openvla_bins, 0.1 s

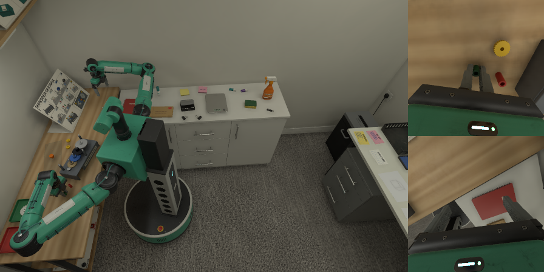R -745 -344 1779, 0 61 79, 28 -76 59, 110. L -859 352 1491, -1 61 79, 19 -77 60, 14. Base. Camera 1406, 0 -61 -79

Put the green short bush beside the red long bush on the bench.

128 128 128 128 128 128 255 128 128 128 128 128 128 60 128 128 128
